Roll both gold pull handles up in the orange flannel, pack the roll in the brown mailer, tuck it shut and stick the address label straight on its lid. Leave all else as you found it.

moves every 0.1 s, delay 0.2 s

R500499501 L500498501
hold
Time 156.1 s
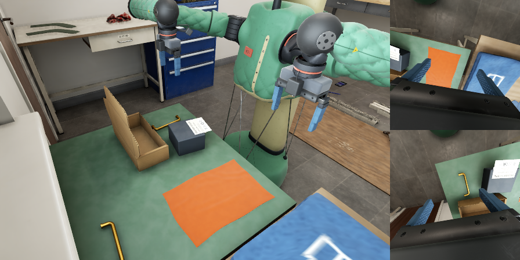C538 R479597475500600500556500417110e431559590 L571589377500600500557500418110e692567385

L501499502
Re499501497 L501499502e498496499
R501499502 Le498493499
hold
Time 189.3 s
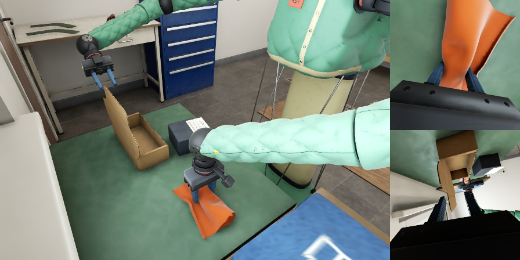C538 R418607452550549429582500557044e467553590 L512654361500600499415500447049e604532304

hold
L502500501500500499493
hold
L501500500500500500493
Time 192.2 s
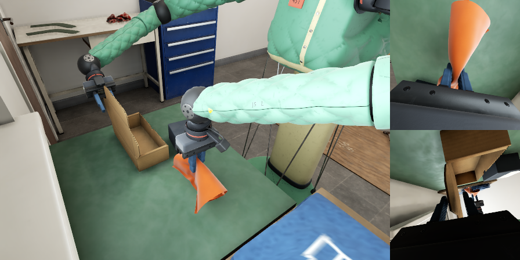C538 R425620434549550429582500557030e464561578 L505625367498600498416497446015e603517304

L466476533e458493521
R503498500500500500493 L467485537499499502500
R502498500 L467491542499499503500
R501499500500500500494 L468497544499499503500e455508529
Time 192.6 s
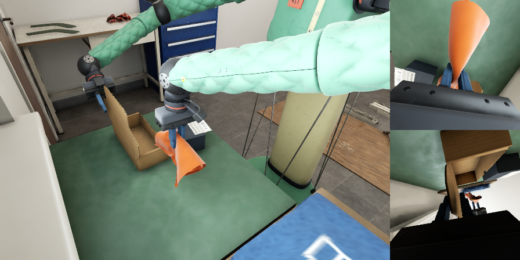C538 R425620433549550429582500557016e464561577 L488613383496600496417494445015e584512313

L468497543499499502500e453506533
R502498500500500501497e498503492 L469498542499499502500e456508534
L469498542499499502500e458510535
R503500500501500500497 L469501543e458514538
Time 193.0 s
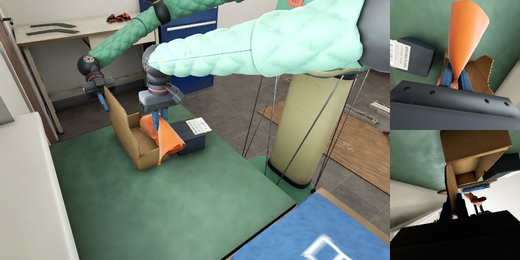C538 R424619433549550428582500557004e464561577 L475613399494600495418492444015e570513322

L469499541e460511539
R502499500500500500500e498507492 L472513538e464519539
L476525530e470527535
L485538517e479532527
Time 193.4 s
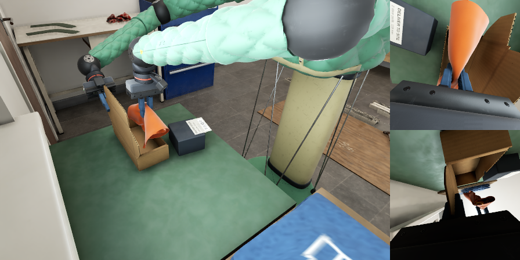C538 R425620433549550429582500557003e464561577 L461614418493600494418491443015e553515337

R502498499500500500504 L494546504500500502500e488536518
L496540496499500503500e493531513
R502498499 L495532494498500503500e494526512
L493527494497500504500e494522512
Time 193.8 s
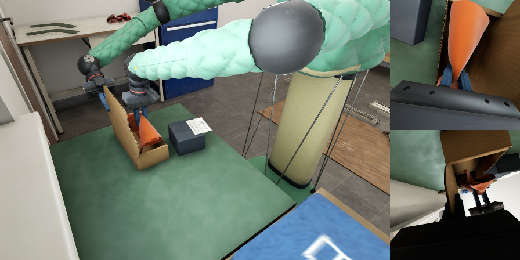C538 R425620433549550429582500557003e464560577 L454632424492599494418490443015e545526347

L493525494497500504500e494520512
L495524495498501504500e493518512
L496521496498500503500e495518511
L498516497498500503500e496517510
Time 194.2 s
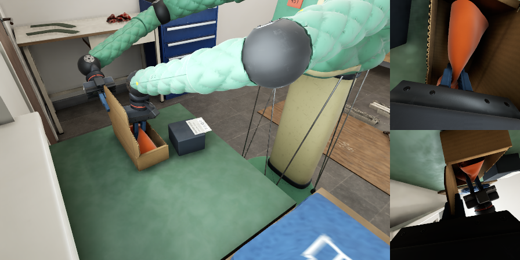C538 R425620433549550429582500557003e464561577 L450646422486599490419483444015e543535351

L500512497499500502540
L501506498499500501540
L501501499500500501540
L501498500500500500539
